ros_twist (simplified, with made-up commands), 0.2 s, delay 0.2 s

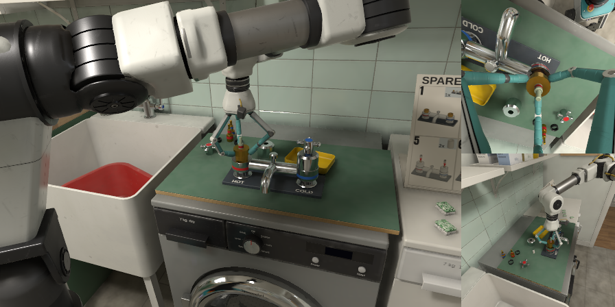R 313 -474 924, 0 0 -100, 67 74 0, 42, tips 0 -27 168, 24 14 168, -23 13 167. Base. Camera -461 -253 1383, 85 -21 -48, -27 -96 -6

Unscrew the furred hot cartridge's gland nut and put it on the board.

twist: {linear: {x: 0.001, y: 0.001, z: -0.003}, angular: {x: 0.00, y: -0.04, z: 1.73}}
gripper: {position: 0.024}
thumb: {thumb_x: 0.000, thumb_y: 0.026, thumb_z: -0.020}
index: {index_x: -0.034, index_y: -0.016, index_z: -0.016}
middle: {middle_x: 0.029, middle_y: -0.019, middle_z: -0.016}
cmd_vel: {linear: {x: 0.000, y: 0.000}, angular: {z: 0.00}}
